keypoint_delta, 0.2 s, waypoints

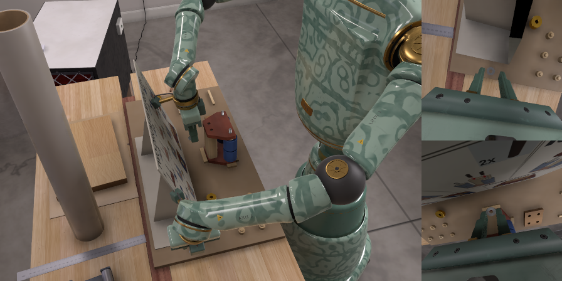R -77 856 905, 8 100 1, -24 1 97, 20. L -72 902 574, -8 93 35, 97 0 24, 32. Base. Camera 959, -2 70 72, 100 3 0

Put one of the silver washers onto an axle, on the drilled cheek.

R508455515496499519506499480 L500499500 B500500500
